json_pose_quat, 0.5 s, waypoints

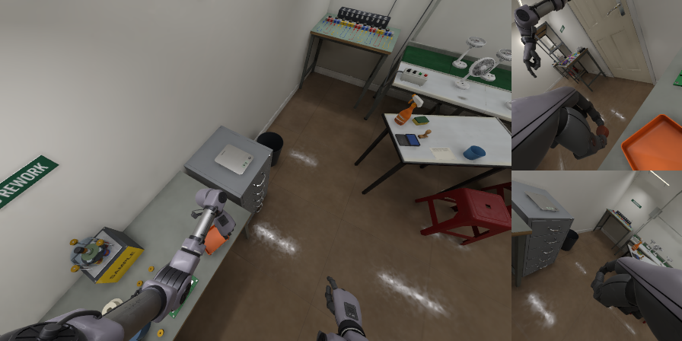R 231 -251 246, 0 -1 -100, 100 0 0, 0, tips 32 78 94, 26 110 121, 5 41 64, -11 37 59, -27 36 54. L 340 208 133, -5 -5 -100, 56 83 -7, 5, tips 15 -32 124, 22 -60 126, 5 -45 63, -12 -43 56, -28 -40 50. Base. Camera 223 21 1019, 47 15 -87, 31 -95 0
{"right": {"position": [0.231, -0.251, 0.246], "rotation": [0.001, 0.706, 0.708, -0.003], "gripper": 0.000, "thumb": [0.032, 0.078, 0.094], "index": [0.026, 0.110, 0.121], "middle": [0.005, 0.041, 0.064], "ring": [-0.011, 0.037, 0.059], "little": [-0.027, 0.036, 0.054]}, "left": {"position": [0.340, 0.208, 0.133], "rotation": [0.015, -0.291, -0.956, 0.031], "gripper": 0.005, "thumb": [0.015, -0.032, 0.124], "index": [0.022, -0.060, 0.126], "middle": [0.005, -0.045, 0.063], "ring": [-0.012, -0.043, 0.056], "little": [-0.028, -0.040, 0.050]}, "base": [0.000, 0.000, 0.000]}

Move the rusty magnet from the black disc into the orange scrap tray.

{"right": {"index": [0.027, 0.110, 0.121], "middle": [0.005, 0.040, 0.064], "ring": [-0.011, 0.038, 0.058]}, "left": {"position": [0.307, 0.268, 0.095], "rotation": [0.021, -0.420, -0.907, 0.028], "gripper": 0.000, "thumb": [0.019, -0.052, 0.116], "index": [0.020, -0.039, 0.117], "little": [-0.028, -0.040, 0.051]}}
